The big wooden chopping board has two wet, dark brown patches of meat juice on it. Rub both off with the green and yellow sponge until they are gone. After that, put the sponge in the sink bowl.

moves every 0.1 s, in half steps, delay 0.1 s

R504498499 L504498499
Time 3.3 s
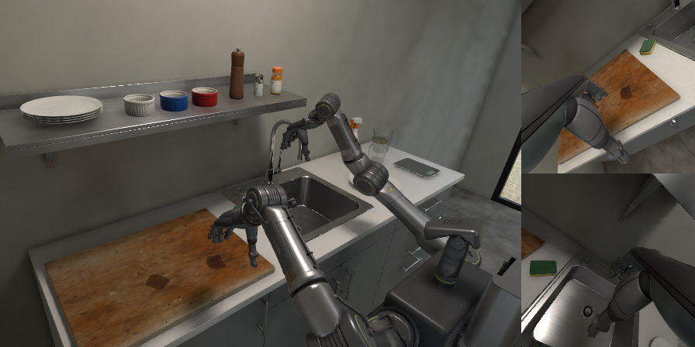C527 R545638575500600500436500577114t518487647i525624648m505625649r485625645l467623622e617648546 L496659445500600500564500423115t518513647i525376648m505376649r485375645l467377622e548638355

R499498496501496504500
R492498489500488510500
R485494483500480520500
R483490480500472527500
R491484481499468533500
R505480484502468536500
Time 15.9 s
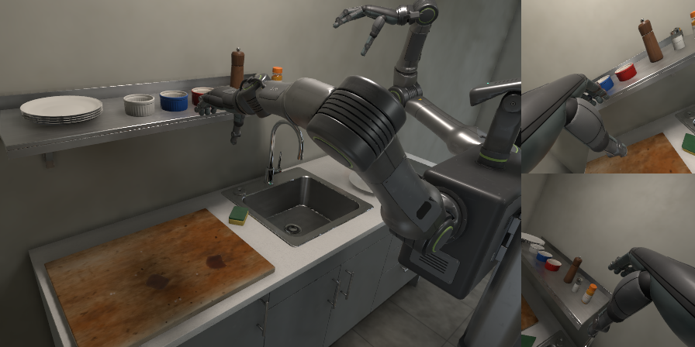C527 R581528578441580509425441530114t518487647i525624648m505625649r485625645l467623622e649578594 L479586485480587546561548436095t518501648i525389650m505388649r485388645l467387627e531547362

L506554491509502489500t500496500i500503500m500505500r500505500l500505502
L505550494507502490500t500496500i500503500m500504500r500504500
L505554496506504491500t500496500i500500499m500502500e439626480
L507562500509504491500t499500500i500499500m500501500r500501500e449606488
L507570502509502491500t500499500i500499500m500501500r500501500
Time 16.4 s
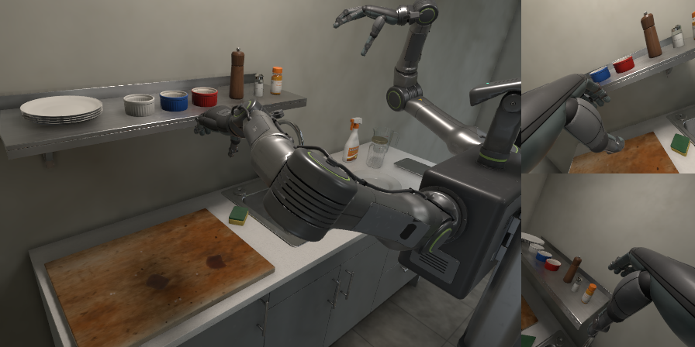C527 R582528579440580509425441530114t518487647i525624648m505625649r485625645l467623622e649578594 L479597485488585552563547438079t518492648i525396649m505395649r485395645l467393630e519570356

L509574506509502491500t500501500i500501500
L512572513
L514566519505500496500
L513564525505500496500
L514564529
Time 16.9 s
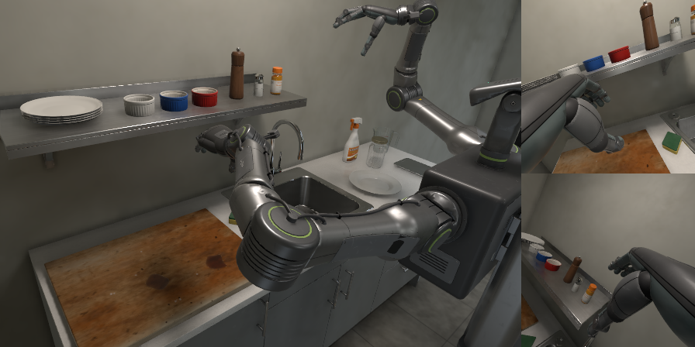C527 R581528578440580509425441530114t518487647i525624648m505625649r485625645l467623622e649578594 L480611488492583556565547440079t518492648i525396649m505396649r485396645l467393630e510595358

L513568538
L516570545502498499500
L517570550499496498500
L515566551497494500500
L512552543
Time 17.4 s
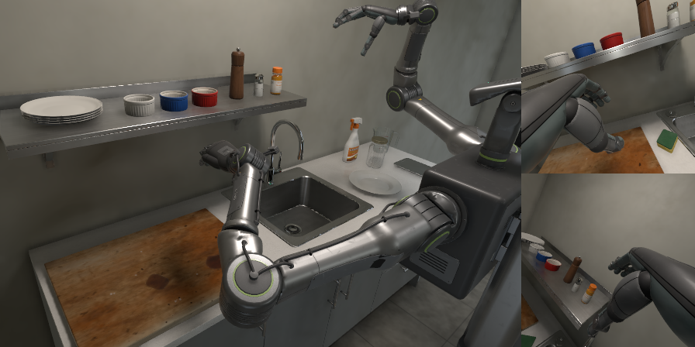C527 R581528578441580509425441530114t518487647i525624648m505625649r485625645l467623622e649578594 L482625496493582557567546441079t518492648i525396649m505396649r485396645l467393630e503628371

L511532529
L508514514498498501500
hold
hold
hold
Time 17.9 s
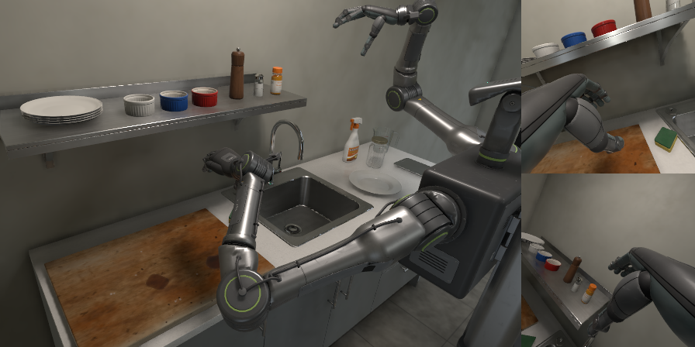C527 R581528578441580509425441530114t518487647i525624648m505625649r485625645l467623622e649578594 L483631501491583555568546442079t518492648i525396649m505396649r485396645l467393630e502639379

hold
L506514518496494498500
L509530536490490497500
L514548557486484495500
L515556568484482495500
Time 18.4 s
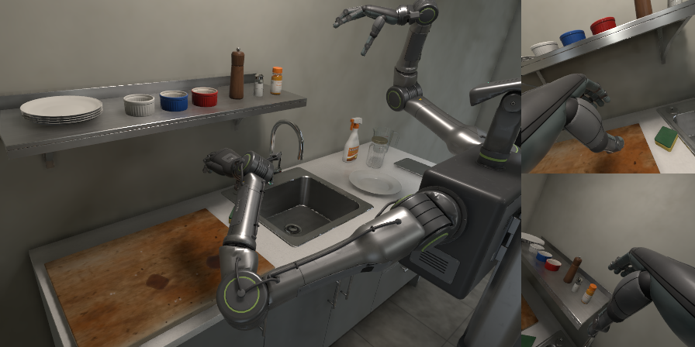C527 R581528578441580509425441530114t518487647i525624648m505625649r485625645l467623622e649578594 L483634503491584553570543443079t518492648i525396649m505396649r485396645l467393630e502648390

L517560574482480493500
L518562576482480493500
L519566577482478493500
L519570580480478493500
L519576587478476494500
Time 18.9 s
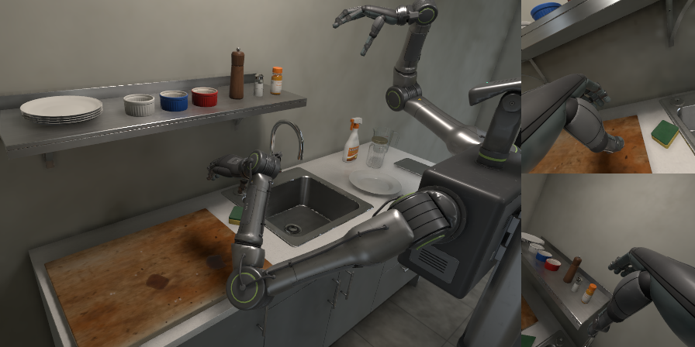C527 R581528578441580509425441530114t518487647i525624648m505625649r485625645l467623622e649578594 L485648519488590541580533450079t518492648i525396649m505396649r485396645l467393630e511671425

L520580595477474492500
L521586601476472490500
L523592607473470490500
L523598612473468490500
L524602614471468491500
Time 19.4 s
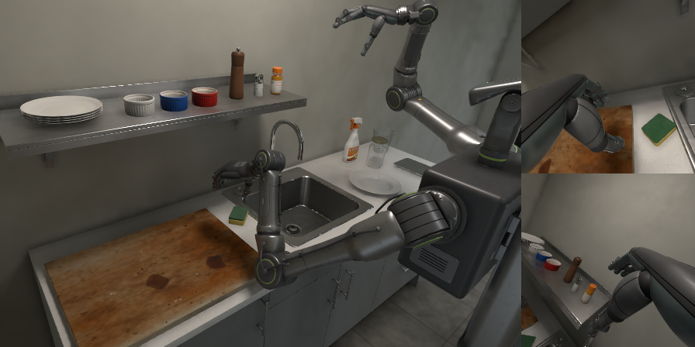C527 R581528579441580509425441530114t518487647i525624648m505625649r485625645l467623622e649578594 L488663535489596526589521460079t518492648i525396649m505396649r485396645l467393630e533682460

L524602614472468493500
L523602612472470493500
L519592600475472493500
L514576584479478495500
L511550556486484498500
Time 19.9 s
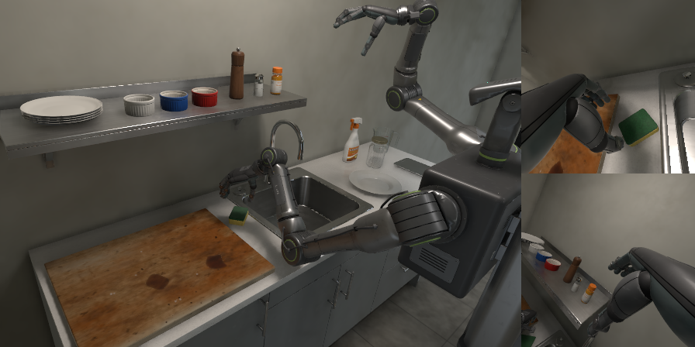C527 R582528579440580509425441530114t518487647i525624648m505625649r485625645l467623622e649578594 L492682556493600506597508476079t518492648i525396649m505396649r485396645l467393630e550679482

L505528531
hold
hold
hold
hold
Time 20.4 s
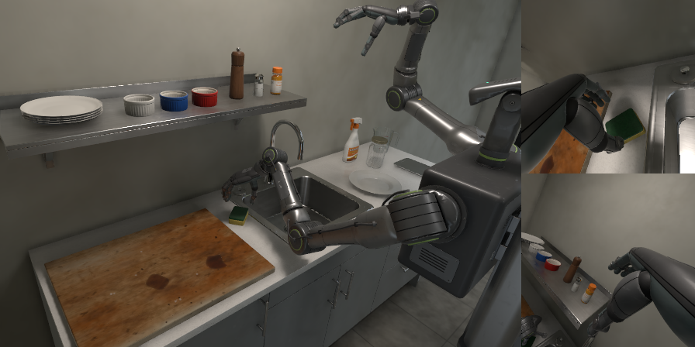C527 R582528579440580509425441530114t518487647i525624648m505625649r485625645l467623622e649578594 L493687562493600501598507481079t518492648i525396649m505396649r485396645l467393630e553677486

L500498497
hold
L500506497
L499528496
L499552496
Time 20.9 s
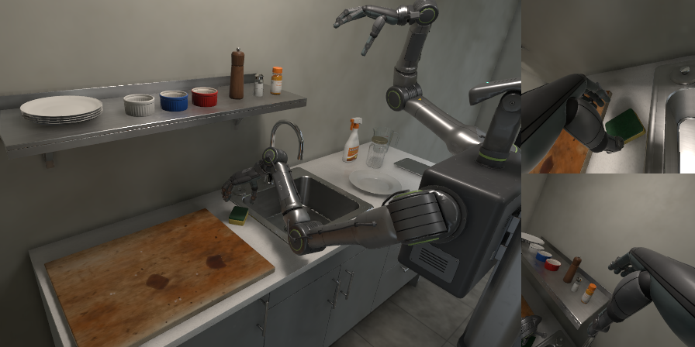C527 R582528579440580508425441530114t518487647i525624648m505625649r485625645l467623622e649578594 L493688562493600501598507481079t518492648i525396649m505396649r485396645l467393630e553678486

L499572496
L500578497
L500574497
L500560497t500499500i500503500m500502500r500502500l500502500
L500540497t500495500i500506500m500506500r500506500l500505500
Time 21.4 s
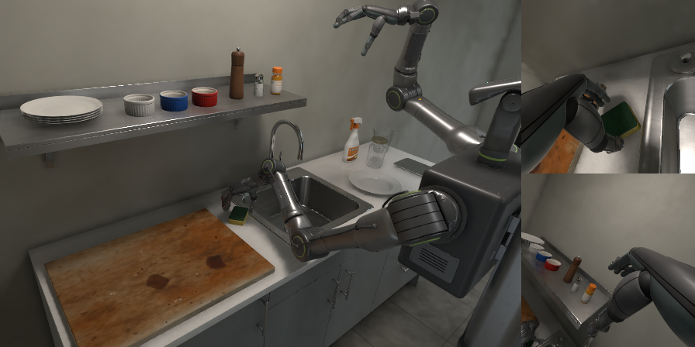C527 R582528579440580508425441530114t518487647i525624648m505625649r485625645l467623622e649578594 L492703561493600501598507481078t518492648i525397649m505396649r485396645l467394630e556683482

L502522499t500492500i500509500m500509500r500509500l500508500
Lt500489500i500510500m500511500r500511500l500509500
Lt500490500i500511500m500511500r500511500l500510500
Lt500490500i500511500m500511500r500511500l500510500
Lt500490500i500512500m500512500r500511500l500511500
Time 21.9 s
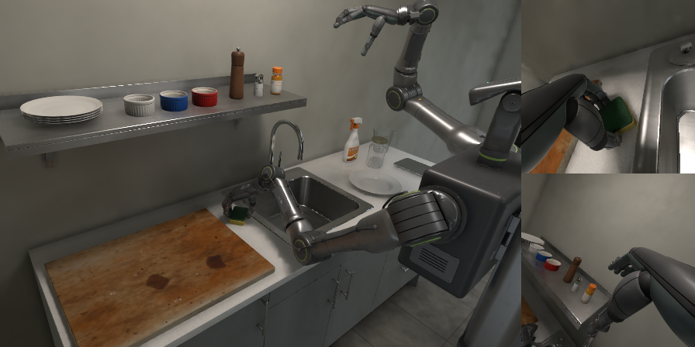C527 R582528579440580508425441530114t518487647i525624648m505625649r485625645l467623622e649578594 L492706561493600501598507481057t518483648i525409649m505409649r485409645l467407630e557684482

Lt500500499i500501500m500501500r500505500l500505500
Lt500494499i500503499m500502499r500505500l500505500
Lt500488498i500506499m500503499r500505500l500504500
Lt500484498i500509499m500506499
hold
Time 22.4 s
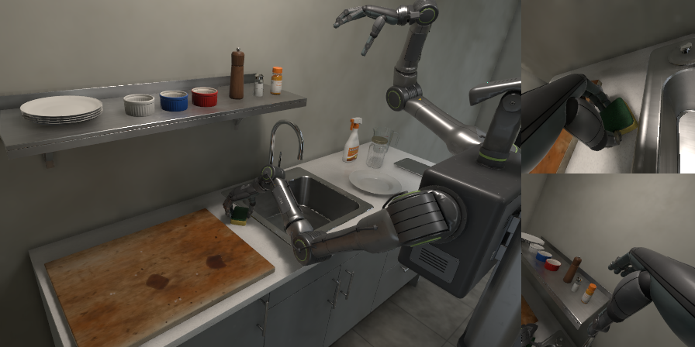C527 R582528579440580508425441530114t518487647i525624648m505625649r485625645l467623622e649578594 L492706561493600501598507481045t519478648i525415649m505415649r485418645l467417630e557684482

Li500507499m500504499r500504499l500502500
Lt500489499m500504499r500504499
L500498497i500506499l500502500
L500482497500504500500i500506499m500504500r500504500l500502500
L500460497500510500500t500489498i500507499m500504499r500504500l500502500
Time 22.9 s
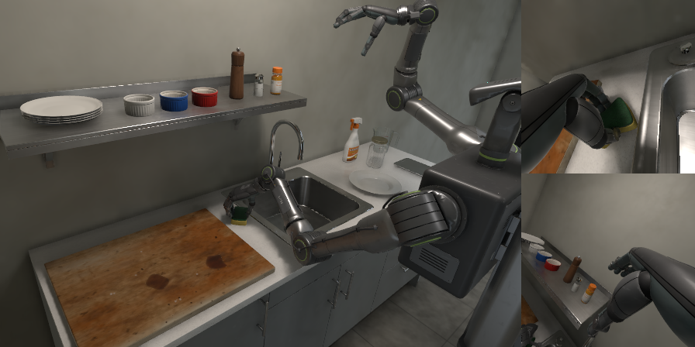C527 R582528579440580508425441530114t518487647i525624648m505625649r485625645l467623622e649578594 L492705561493600501598507480040t519475648i525418649m505417649r485420645l467420630e557684482

L491432487500516500500m500505499r500505500l500502500
L480410473500524500500t500489498i500507499l500502500
L456418446500524500500t500489498
L433444422500520500500r501503499
L415474401500514500500t500489498m500504500l500501500
